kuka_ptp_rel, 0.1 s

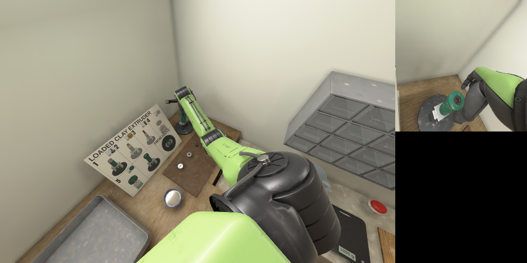R joints 39 18 65 -71 24, 672 -366 169, 0 0 -100, 85 -53 0, 41, tips 15 8 124, 15 86 126, 6 44 74, -10 40 66. Torso joints 866. Base. Head -38 52. Camera 110 -47 754, 49 -38 -78, -62 -79 0

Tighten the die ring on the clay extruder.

PTP_REL {A1 -0.27, A2 0.32, A3 1.95, A4 -1.68, A5 2.68}
GRIP(43.6)
SET_base({forward 0.0, left 0.0, turn_left -0.04})
